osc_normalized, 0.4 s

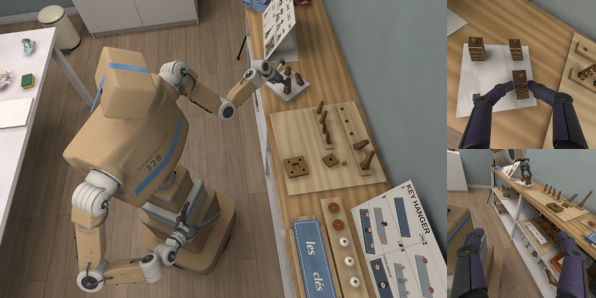R 269 -94 124, 11 94 -33, 98 -5 19, 126, tips 0 -74 146, 0 74 147. L 371 697 82, 48 42 -77, 82 -52 23, 17, tips 0 16 145, 0 -17 146. Base. Camera 645 -425 1381, -28 43 -86, 91 41 -9

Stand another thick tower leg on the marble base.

[0.000, 0.000, 0.000, 0.000, 0.000, 0.000, -1.00, 0.000, 0.000, 0.000, 0.000, 0.000, 0.000, 0.002, -0.001, -0.058, 0.000, 0.000, 0.000, 0.96, 0.000, 0.000, 0.000, 0.000, 0.000, 0.000, 0.000, 0.000, 0.000]
